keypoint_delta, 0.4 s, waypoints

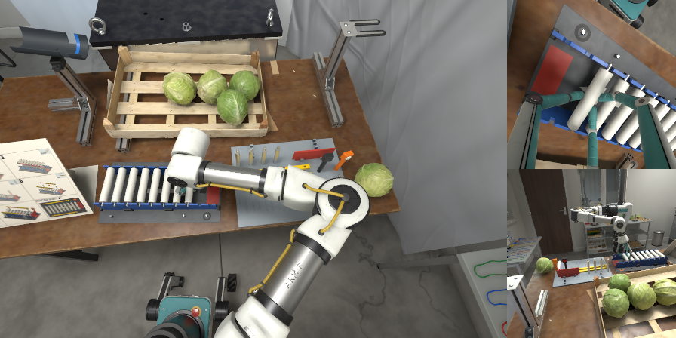R -206 810 300, -24 97 0, -97 -24 -2, 24, tips 0 -22 199, 13 11 198, -13 11 198. Base. Camera 868, 3 91 41, 100 -3 0

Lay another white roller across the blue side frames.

R501503499495498501504500501t500501500i500500500m500500500
